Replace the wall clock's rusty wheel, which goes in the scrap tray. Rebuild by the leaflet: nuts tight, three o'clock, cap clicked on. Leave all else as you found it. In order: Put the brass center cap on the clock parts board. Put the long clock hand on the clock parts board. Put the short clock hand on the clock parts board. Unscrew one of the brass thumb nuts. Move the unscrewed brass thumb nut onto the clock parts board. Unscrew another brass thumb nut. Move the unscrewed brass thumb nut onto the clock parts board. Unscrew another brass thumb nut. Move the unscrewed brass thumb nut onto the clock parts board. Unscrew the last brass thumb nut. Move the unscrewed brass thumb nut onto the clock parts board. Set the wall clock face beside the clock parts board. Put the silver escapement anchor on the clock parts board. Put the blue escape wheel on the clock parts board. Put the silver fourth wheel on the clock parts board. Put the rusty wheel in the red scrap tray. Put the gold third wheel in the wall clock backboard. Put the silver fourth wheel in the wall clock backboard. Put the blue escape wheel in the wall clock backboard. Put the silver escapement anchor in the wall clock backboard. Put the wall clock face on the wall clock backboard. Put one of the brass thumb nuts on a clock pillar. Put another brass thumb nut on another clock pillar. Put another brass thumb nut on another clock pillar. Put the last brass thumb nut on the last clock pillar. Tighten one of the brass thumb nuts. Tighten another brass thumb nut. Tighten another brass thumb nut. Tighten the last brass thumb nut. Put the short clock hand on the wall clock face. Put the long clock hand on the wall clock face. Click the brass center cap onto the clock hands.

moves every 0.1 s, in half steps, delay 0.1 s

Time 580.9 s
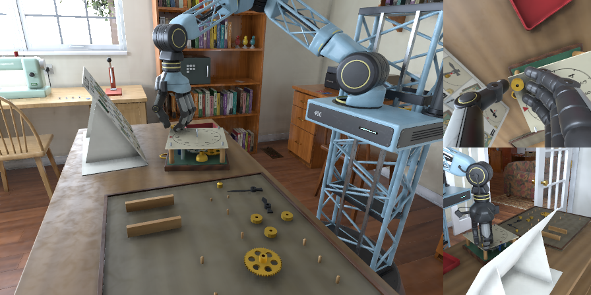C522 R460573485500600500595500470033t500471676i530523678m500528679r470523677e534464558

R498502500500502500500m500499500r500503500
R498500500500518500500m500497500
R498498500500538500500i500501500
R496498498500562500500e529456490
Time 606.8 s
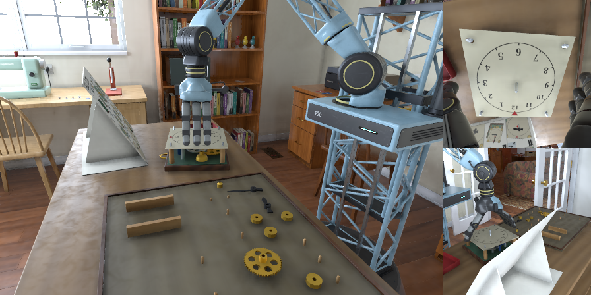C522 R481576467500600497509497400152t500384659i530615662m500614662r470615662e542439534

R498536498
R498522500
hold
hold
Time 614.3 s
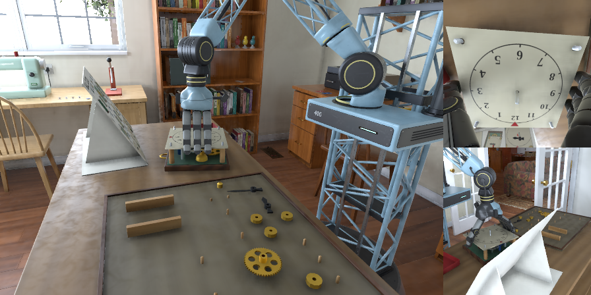C522 R481582467500600497509497400152t500389664i530608666m500609666r470608666e538442533

Ri500498501m500498501r500499501
Rm500500501r500499501
Rt500506504i500497502m500498501r500497502
Rt500511506i500495502m500495502r500495502
Rt500512507i500494503r500495503
Ri500494503m500496502r500495502
R496504498
Rm500496503
R496504498498502500500
Rr500497502
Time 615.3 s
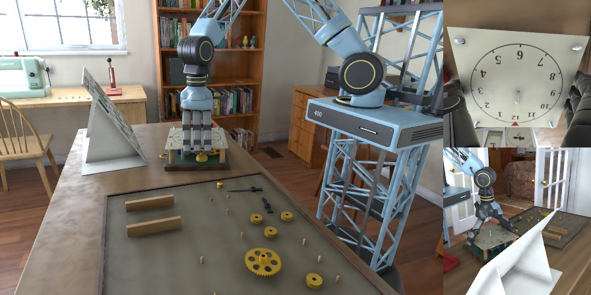C522 R481582467500600497509497400152t500394667i530605668m500605668r470605668e538441533

hold
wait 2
R498500498
R498496498
R498492498
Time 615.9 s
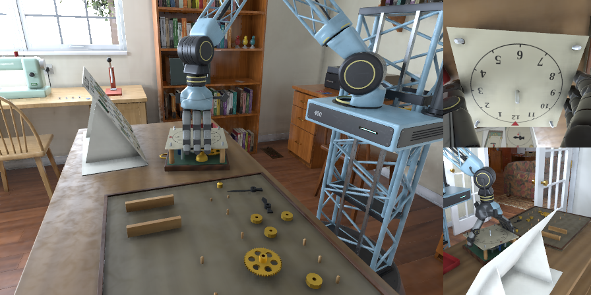C522 R481582467500600497508497400152t500394667i530605668m500605669r470605668e539441533

R496492498
R496494498500500500500
hold
Rt500508505r500496503
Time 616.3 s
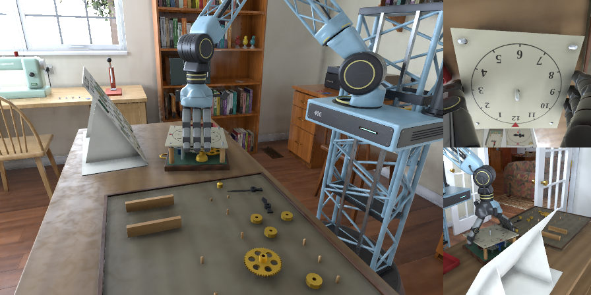C522 R481580467500600496508496400152t500394667i530604669m500605669r470605668e540441534

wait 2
Rt500504502i500498501m500498501r500498501
Rt500501500i500501500m500501500r500500499
Rt500500499r500501499
Rt500500499i500501499m500501499r500502499
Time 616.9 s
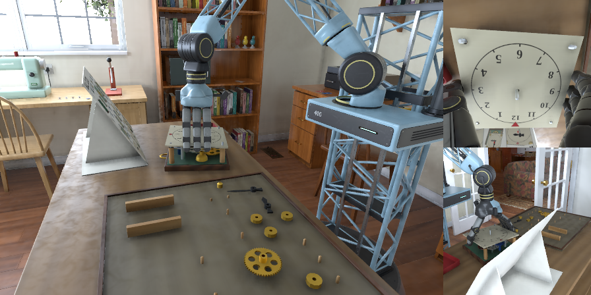C522 R481580467500600496508496400152t500393666i530604669m500605669r470605669e540440534

Rt500499499i500501498m500501498r500502498
Ri500502498m500502498r500502498
Rt500494496i500506496m500506495r500506496
Rt500492494i500508495m500508495r500508495
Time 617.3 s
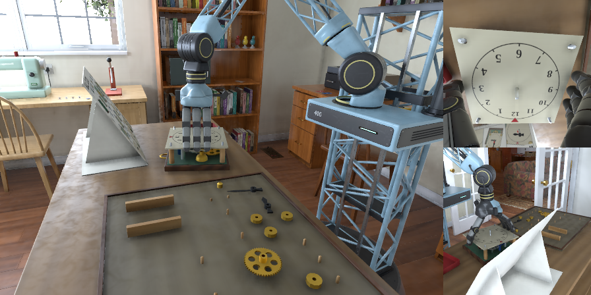C522 R481580467500600496508496400152t500392665i530605667m500606667r470606667e540440534

R498504500i500507496m500507496
Ri500505497
Rm500502499r500502499
hold
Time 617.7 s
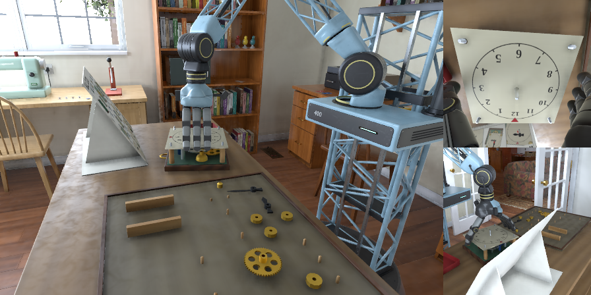C522 R481580467500600496508496400152t500384659i530614663m500614662r470614662e540440533

Rt500499499
hold
R498498498
R498488498
R498476500e539474512
R498468500
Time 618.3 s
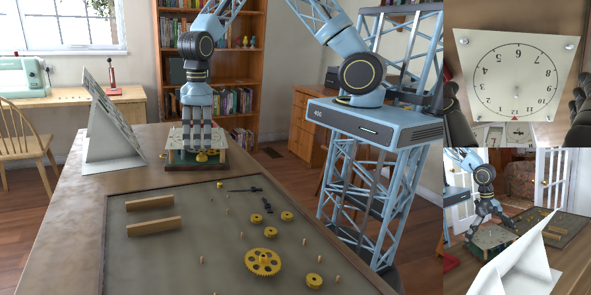C522 R481578467500600496508497400152t500384659i530614663m500614662r470615662e541440533

R496468500
R496474498
R498484500
R498494498
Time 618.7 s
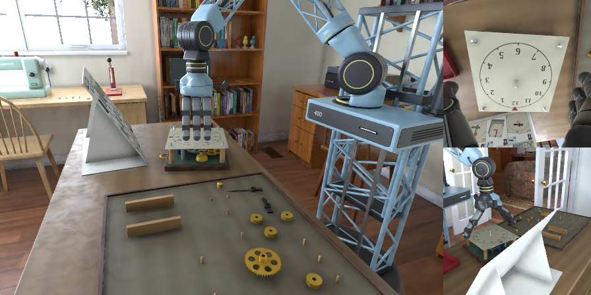C522 R481571467500600497508497400152t500384659i530614663m500614662r470615662e544437534

hold
hold
hold
R498518500
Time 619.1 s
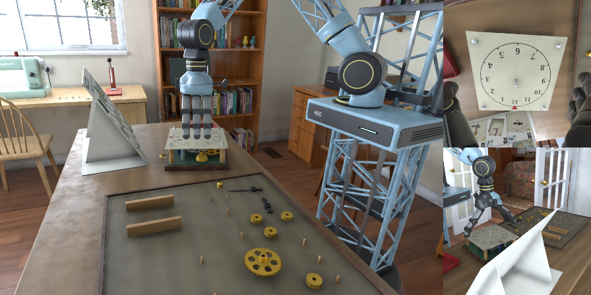C522 R481571467500600496508497400152t500384659i530614663m500614662r470615662e545437534

R496532500
R496544500
R496544500
R498542500
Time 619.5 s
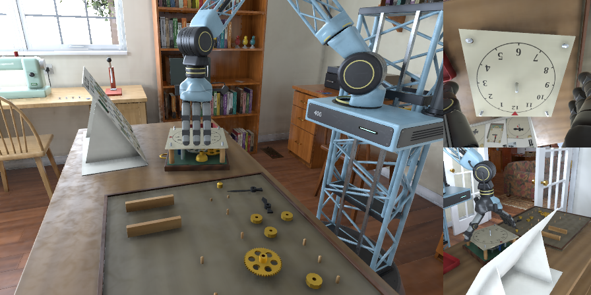C522 R481577467500600497508497400152t500384659i530614663m500614662r470615662e542439534

R498536500
R498522500e513494511
Re519488511
hold
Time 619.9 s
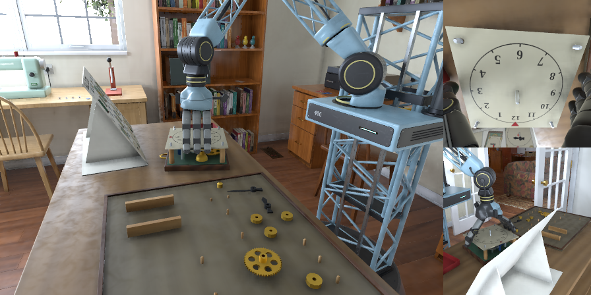C522 R481582467500600496508496400152t500384659i530614663m500614662r470615662e538442534

Rt500501501i500498501m500499501r500498501
Rt500504504i500495504m500495503r500495503
Ri500495504r500495503
Rt500505504i500495503r500495503
Rt500505504i500497502m500496503r500496503
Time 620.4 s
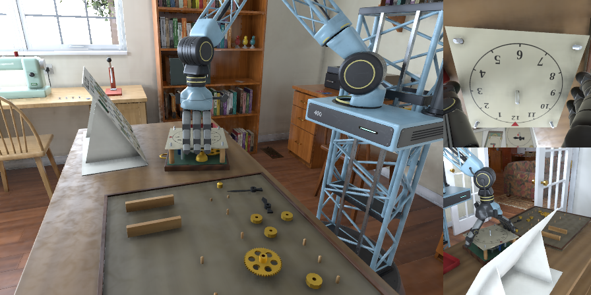C522 R481582467500600496508496400152t500386661i530610665m500611665r470611664e538442534

Rt500503502i500497501m500498501r500498501
Rt500508505i500495503m500495503r500496502
Rt500501500i500501500m500499500r500500501
Rt500506504i500498502m500497502r500497502
Rt500511506i500494503m500494503r500494503
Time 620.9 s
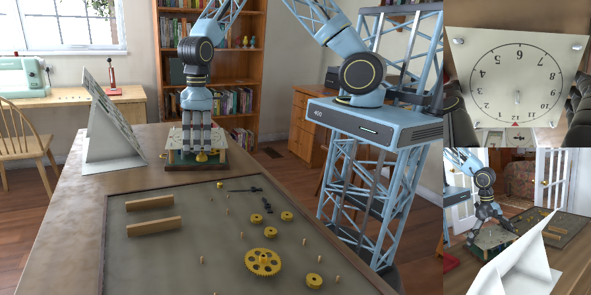C522 R481582467500600496508496400152t500392665i530607667m500606667r470607667e538442534

Rt500517509i500490505m500491505r500491505
Rt500517509r500492504
Rm500492504
Rr500492504
Ri500491504
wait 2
R496500498
R496496498
R498492498
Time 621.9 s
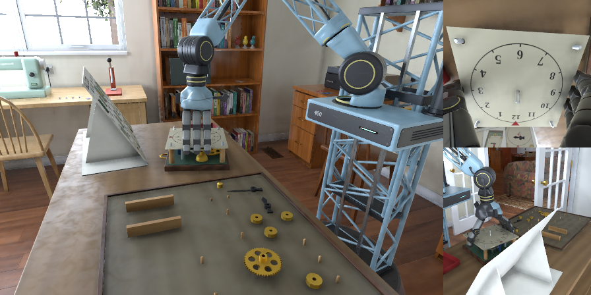C522 R481582467500600497508497400152t500394667i530604668m500605668r470605668e538442534

R498492498
R498494498
hold
hold
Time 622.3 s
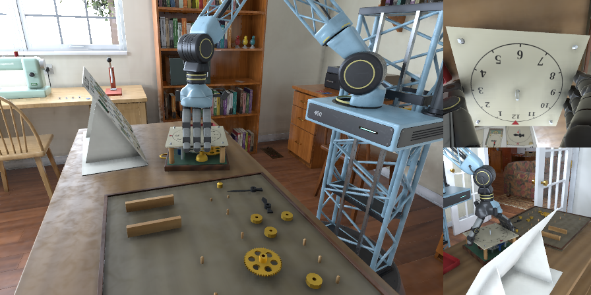C522 R481580467500600496508496400152t500394667i530604668m500604668r470605669e539441534

hold
R496496498
R498488498
R498482498
R498482498
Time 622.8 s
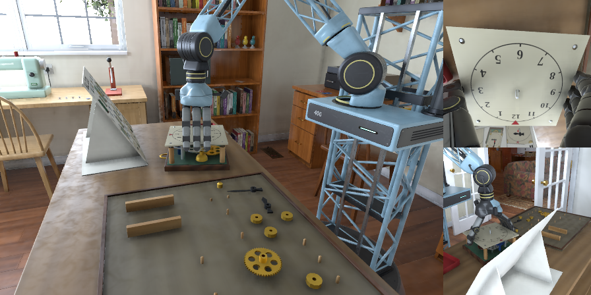C522 R481579467500600496508496400152t500394667i530604668m500604668r470604669e540440534

R496484498
R496484498
R498484498
R498486498
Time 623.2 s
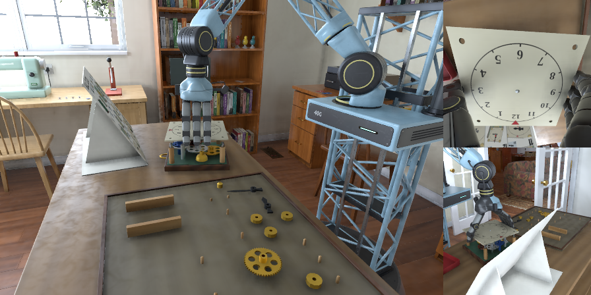C522 R481575467500600496508496400152t500394667i530604668m500604668r470604669e542438534

R498492500
Rt500514507i500490505m500492504
hold
hold
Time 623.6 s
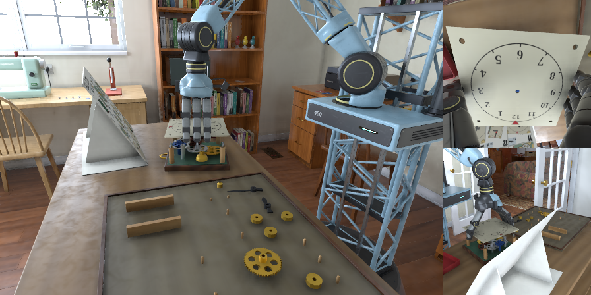C522 R481572467500600496508496400152t500394667i530604668m500604668r470605669e544437534

R496484496
R495470488
R490468461500496500500
R486480433500494500500e503490480
R479492415500494500500
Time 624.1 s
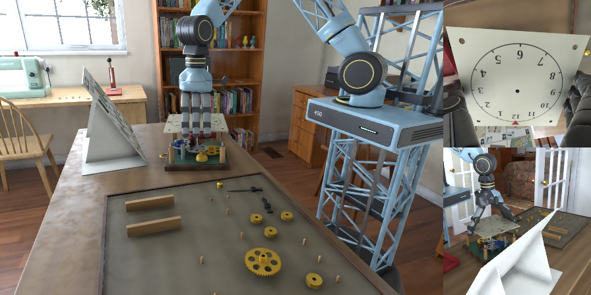C522 R480567464500600496509496400152t500394667i530604668m500604668r470605669e545436533

R481498409500494500500
R481502407500492500500
R479502407500492500500
R479502409500492500500
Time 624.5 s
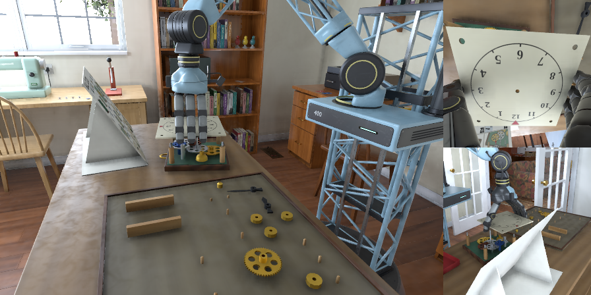C522 R477566447500600497514497401152t500394667i530604668m500604668r470605669e537439524

R479502409500492502500e482506461
R481502407498492502500
R479502409498494502500
R481502409498494502500
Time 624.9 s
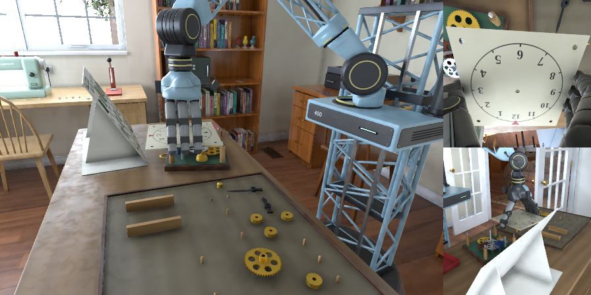C522 R473566426500600497520497402152t500394667i530604668m500604668r470605669e526446510

R481504409500492502500
R481502409500492500500
R479502407500492500500e485512451
R479502407500494502500e485512453
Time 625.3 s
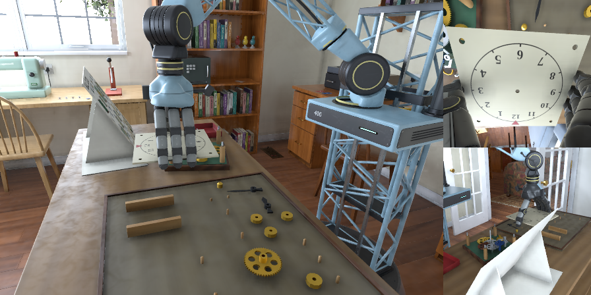C522 R470566410500600497524497403152t500394667i530604668m500604668r470605669e521450501

R479506409500494502500
R481514411498492502500
R483528415498492502500
R484550427500494502500
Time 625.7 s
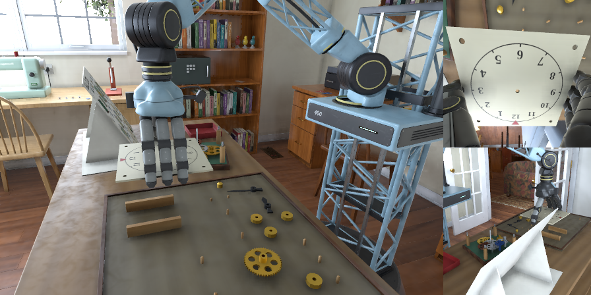C522 R466567390500600497530497405152t500394667i530604668m500604668r470605669e513460484

R485566441500496502500t500513506i500489505m500491504r500492504
R490580461e487528479
R493584480
R496572494
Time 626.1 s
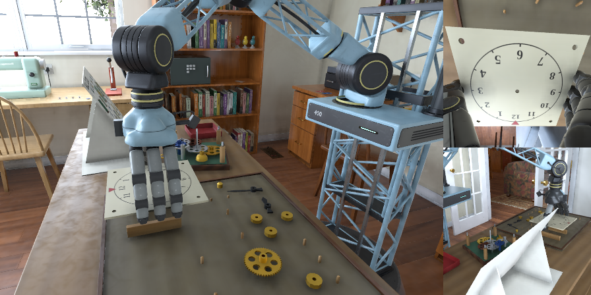C522 R464578380500600497532497405152t500394667i530604669m500604669r470604669e509468476

R496554498
R498536500
R498526500t500510506i500493504m500495503r500494503
R498516500t500503502i500498501m500498501r500498501
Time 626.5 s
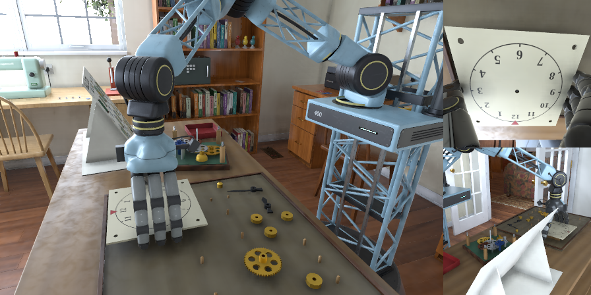C522 R464590379499600497532497405152t500394666i530604669m500603669r470604669e506474474

Rt500500499i500501500m500501500r500501500
Rt500500499i500501499m500501499r500501499
Rt500500499r500501499
Rt500499500i500501499m500501499r500501499
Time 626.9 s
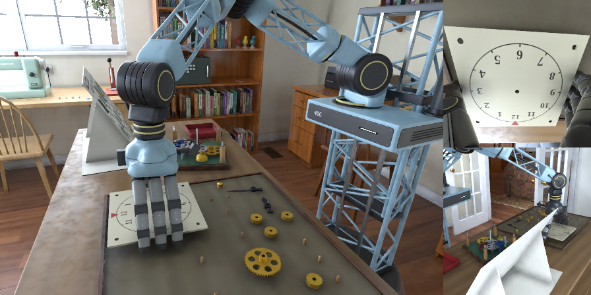C522 R464591379499600496532497405152t500393665i530605668m500605668r470605668e506474474

Rt500497498i500503498m500503498r500503498
Rt500497498
Rr500502498
Rt500497498i500504498m500504498r500505497
Rt500497498i500504498m500504498
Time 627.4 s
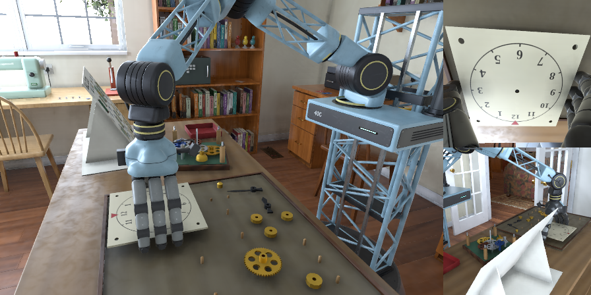C522 R464591379499600496532497405152t500390663i530608666m500608666r470608666e506474474

Rt500496498i500504498m500504498
Rt500497498i500503498m500503498r500502498
hold
Rt500499499r500501499
hold
R498494498
R498480498
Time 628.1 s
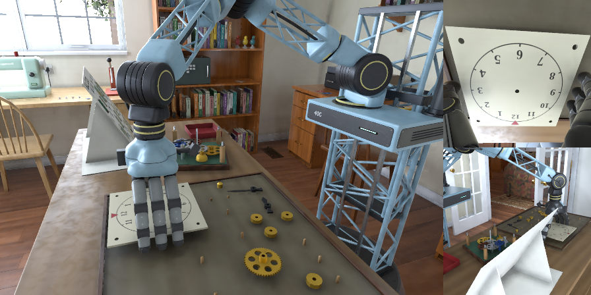C522 R464591379499600496532497405152t500386660i530613663m500613663r470612663e506474474

R498458500
R498436502e524446527
R498420508
R499414520
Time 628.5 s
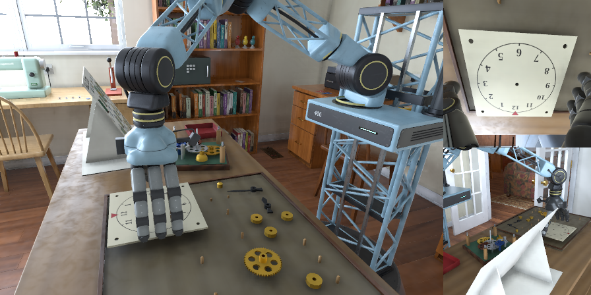C522 R464583379499600496532497405152t500386660i530613663m500613663r470613663e508470476

R500420540502500498500
R503432560504500498500
R504454570504500498500e540438566
R504474566504500498500
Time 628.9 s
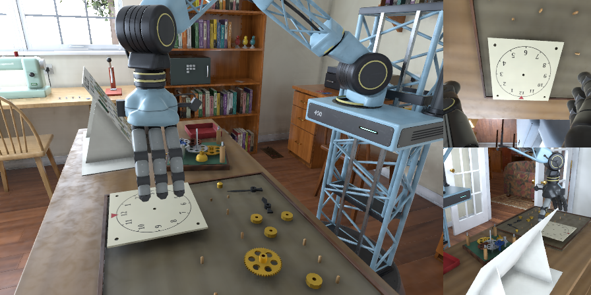C522 R465567387499600497532498405152t500385660i530613663m500613663r470613663e513460483

R503490554
R500500534504500498500
R499504518
hold
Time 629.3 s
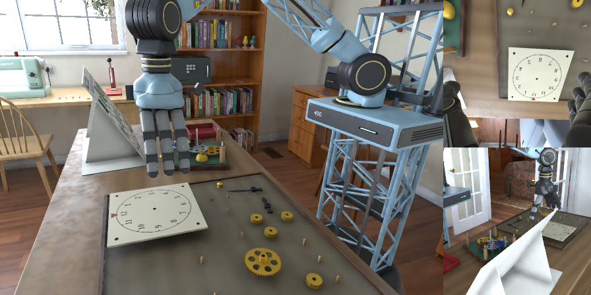C522 R466563398499600499532499405152t500385660i530613663m500613663r470613663e517455491

hold
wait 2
Rt500502502i500502499m500497502r500503499
Rt500509508i500503499m500490508r500502500
Rt500517513i500504499m500482512r500508496
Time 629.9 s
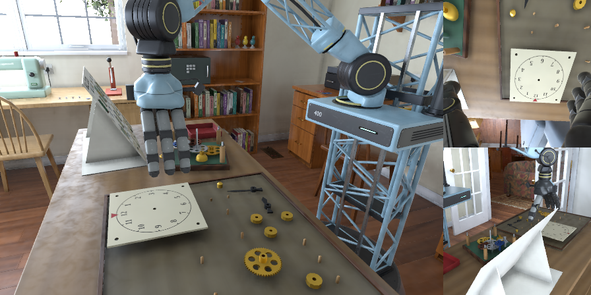C522 R466563399499600500532500405152t500386660i530613663m500613663r470613663e517455491

Rt500520514i500506498m500481513r500510495
Rm500485509
Ri500503498
Ri500504497
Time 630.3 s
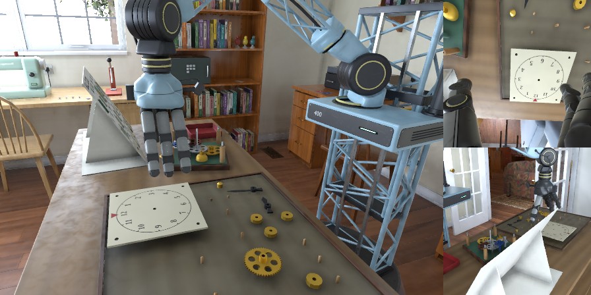C522 R466563399499600500532500405152t500403674i530621660m500594676r470624657e517455491

hold
R496500500t500503500m500498500
R498486504500506498500t500506500m500495500
R499474516500518498500t500508500m500492500
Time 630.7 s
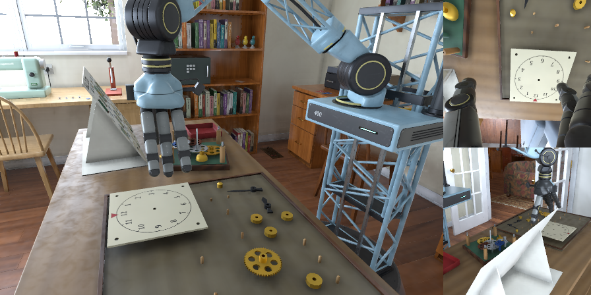C522 R466563399499600500532500405152t500408676i530625657m500590678r470625657e517455491

R502474542500548500500t500510500m500490500
R502486572500576500500t500510500m500490500e564426544
R503496592500594500500t500509499m500489499e574422546
R505502596500600500500t500507499m500489499e578424542
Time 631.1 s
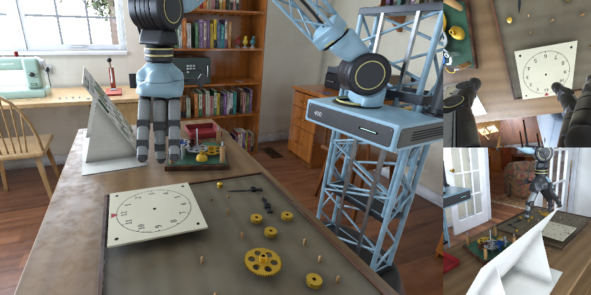C522 R467558407499600500502500400136t500419677i530625657m500578679r470625657e523447494

R507502595500602498500t500506500m500489500
R507502595500602498500t500506500m500490500
R505502596500602498500t500507500m500489501
R505504596500602500500t500508499m500489500
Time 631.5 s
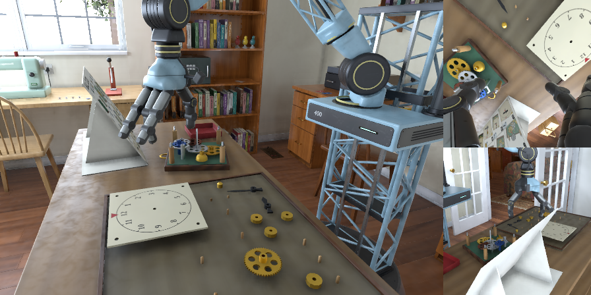C522 R468558426500600500436500423115t500426676i530625657m500565678r470625657e534436500

R505508596500602500500t500508499m500488500e575446516
R505518592500598498500t500508500m500489500e565456516
R504544576500580498500t500509500m500489496e541472510
R501564554500558500500t500509500m500488490e520486503
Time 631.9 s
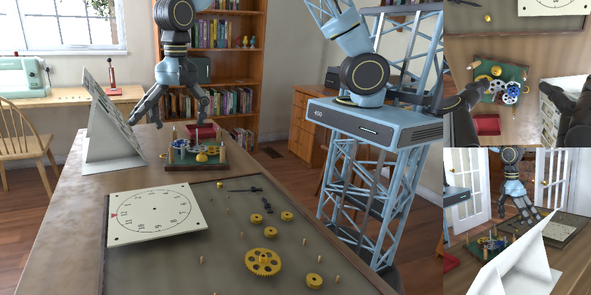C522 R470559446500600500401499484093t500435676i530625657m500552678r470625657e544429501

R500568528502530500500t500510500m500488486e504496502
R497552510t500510500m500490486
R498528500500500500500t500509499m500490491
R498512498t500510495m500490496
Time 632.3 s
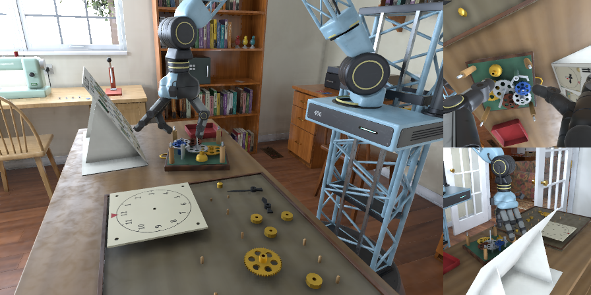C522 R470571454500600500401500511067t500445676i530625657m500536665r470625657e541431501

Rt500511490m500490499
Rt500511485m500494499
Rt500511486m500495500
Rt500510491m500497500
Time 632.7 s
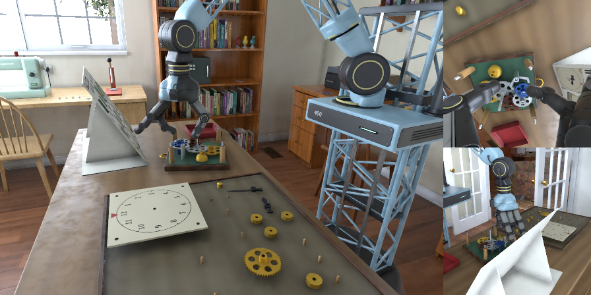C522 R470572454500600500401500511043t500459667i530625657m500525660r470625657e541431501

Rt500508496
Rt500506499
Rt500505501
Rt500506501
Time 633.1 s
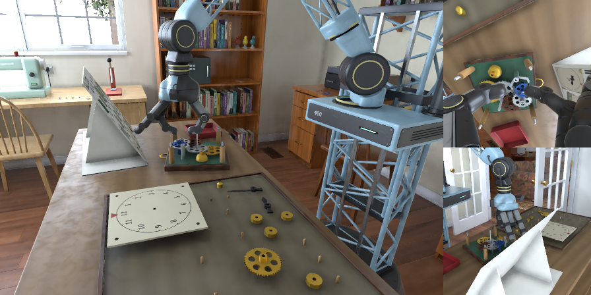C522 R470572454500600500401500511030t500469657i530625657m500523660r470625657e541431501

Rt500503500i500499501m500497499r500499501
Rt500506497i500497503m500490495r500495504
Rt500502500i500499500m500500499r500499500
Ri500501499m500503501r500501499
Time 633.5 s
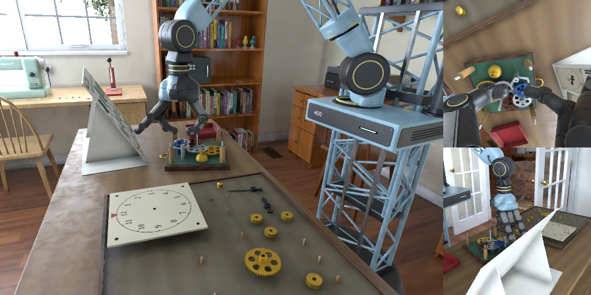C522 R470572454500600500401500511022t500474658i530624658m500519659r470624658e541431501

Rt500500501i500502498
hold
hold
R498518500
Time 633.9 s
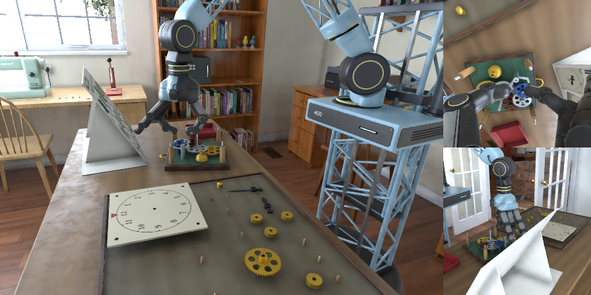C522 R470572454500600500401500511023t500476658i530625657m500522660r470625657e541431501

R498530500
R498540500
R498538500
R498536500
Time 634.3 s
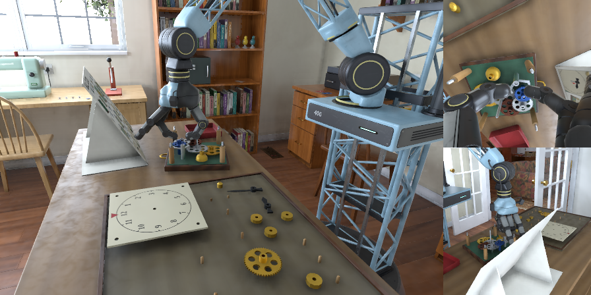C522 R470577454500600500401500511023t500476658i530625657m500522660r470625657e538433501

R498532500
R498522500
hold
hold
